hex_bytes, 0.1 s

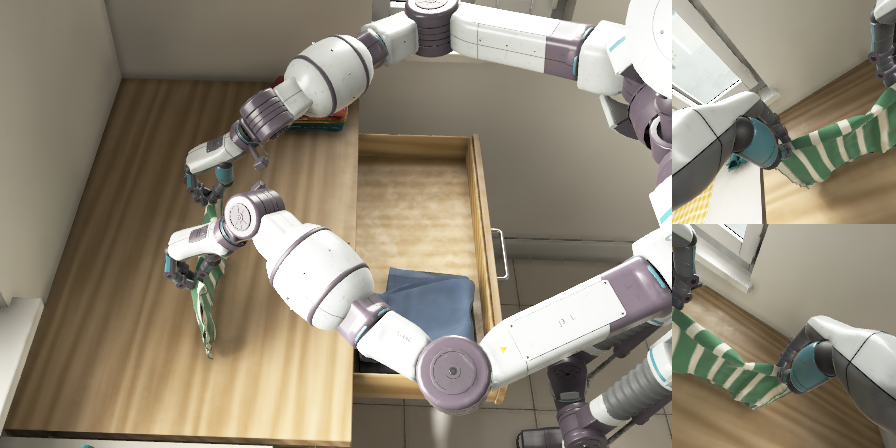R -259 1268 1236, -7 100 0, -100 -7 3, 0, tips 23 53 151, 30 70 153, 6 65 152. L -264 1268 1015, -8 100 1, 100 8 -2, 0, tips 23 -53 151, 30 -72 154, 6 -66 152. Base. Camera 1618, 1 74 67, 100 -1 0

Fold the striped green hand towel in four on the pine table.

7FB7EB843800800800FFF8008008008008008008008008007FC81B846800800800FFF800800800800800800800800800800800800
